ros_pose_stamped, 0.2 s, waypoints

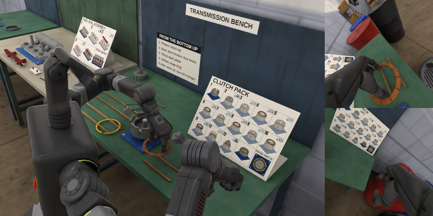R 377 -343 1089, 0 1 -100, 99 17 0, 20, tips 17 22 107, 17 71 108, 6 44 74, -10 41 66, -21 39 60. L 378 48 942, 0 0 -100, -30 95 0, 46, tips 10 1 125, 19 -79 126, 5 -41 64, -10 -38 59, -21 -38 54. Base. Camera -8 -758 1713, 37 75 -55, 90 -43 2
right_pose: {position: {x: 0.3774, y: -0.3434, z: 1.0891}, orientation: {x: -0.645, y: -0.764, z: -0.005, w: 0.002}}
right_gripper: {position: 0.0204}
right_thumb: {thumb_x: 0.0166, thumb_y: 0.0220, thumb_z: 0.1068}
right_index: {index_x: 0.0167, index_y: 0.0714, index_z: 0.1077}
right_middle: {middle_x: 0.0061, middle_y: 0.0436, middle_z: 0.0740}
right_ring: {ring_x: -0.0098, ring_y: 0.0407, ring_z: 0.0662}
right_little: {little_x: -0.0214, little_y: 0.0387, little_z: 0.0597}
left_pose: {position: {x: 0.3782, y: 0.0478, z: 0.9417}, orientation: {x: -0.151, y: 0.989, z: 0.000, w: 0.000}}
left_gripper: {position: 0.0458}
left_thumb: {thumb_x: 0.0105, thumb_y: 0.0012, thumb_z: 0.1254}
left_index: {index_x: 0.0187, index_y: -0.0787, index_z: 0.1263}
left_middle: {middle_x: 0.0053, middle_y: -0.0406, middle_z: 0.0644}
left_ring: {ring_x: -0.0096, ring_y: -0.0375, ring_z: 0.0593}
left_little: {little_x: -0.0213, little_y: -0.0380, little_z: 0.0543}
base: {forward: 0.0000, left: 0.0000, turn_left: 0.000}

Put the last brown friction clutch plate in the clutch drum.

right_pose: {position: {x: 0.3773, y: -0.3435, z: 1.0891}, orientation: {x: -0.645, y: -0.764, z: -0.005, w: 0.002}}
right_gripper: {position: 0.0205}
right_index: {index_x: 0.0169, index_y: 0.0716, index_z: 0.1076}
right_middle: {middle_x: 0.0061, middle_y: 0.0436, middle_z: 0.0741}
right_ring: {ring_x: -0.0098, ring_y: 0.0408, ring_z: 0.0658}
right_little: {little_x: -0.0210, little_y: 0.0392, little_z: 0.0594}
left_pose: {position: {x: 0.3821, y: 0.0900, z: 0.9729}, orientation: {x: -0.120, y: 0.993, z: 0.000, w: 0.000}}
left_gripper: {position: 0.0859}
left_thumb: {thumb_x: 0.0086, thumb_y: 0.0291, thumb_z: 0.1145}
left_index: {index_x: 0.0193, index_y: -0.1041, index_z: 0.1234}
left_middle: {middle_x: 0.0052, middle_y: -0.0406, middle_z: 0.0643}
left_ring: {ring_x: -0.0098, ring_y: -0.0372, ring_z: 0.0590}
left_little: {little_x: -0.0210, little_y: -0.0380, little_z: 0.0544}
